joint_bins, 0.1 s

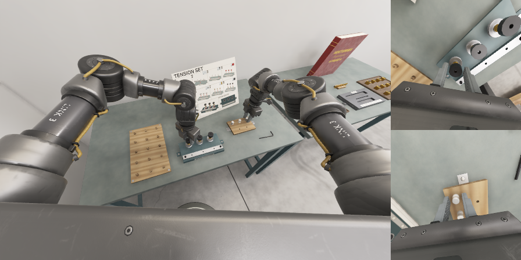R joints 83 12 -124 33 -63 25 9, 673 -305 29, 0 0 -100, -94 -33 0, 29. L joints 89 6 -108 96 -72 -3 143, 474 48 77, 0 0 -100, -60 -80 0, 37. Torso joints 815. Base. Camera 123 2 652, 59 2 -81, 3 -100 0

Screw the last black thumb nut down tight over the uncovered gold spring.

128 128 128 128 128 128 128 67 128 128 128 128 128 128 128 0 128 128 128 128
